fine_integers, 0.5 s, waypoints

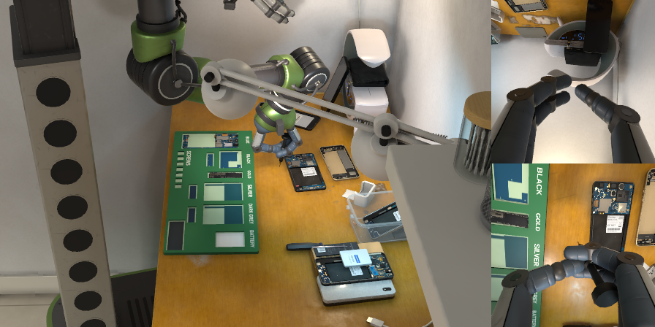R 339 -88 81, 10 14 -98, 99 -3 10, 0, tips 0 4 125, 12 -1 128, -12 4 128. L 438 165 302, 71 -29 -64, 35 94 -4, 4, tips 0 11 146, 12 -10 147, -12 -10 147. Base. Camera -116 -1398 1054, 23 78 -58, 96 -28 0
33883,-8816,8125,-22147,-21648,-2703,0,0,387,12481,1152,-103,12830,-1152,374,12762,43819,16494,30246,3876,22397,-2317,417,0,1095,14570,1152,-1031,14667,-1152,-1032,14651,0,0,0

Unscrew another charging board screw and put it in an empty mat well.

38998,-10890,7074,-31525,-6997,-1468,0,0,1820,11192,1151,-1526,11865,-1152,-708,12060,43816,16503,30246,3876,22400,-2316,455,0,1171,14620,1152,-1081,14656,-1152,-1044,14647,-6,0,0
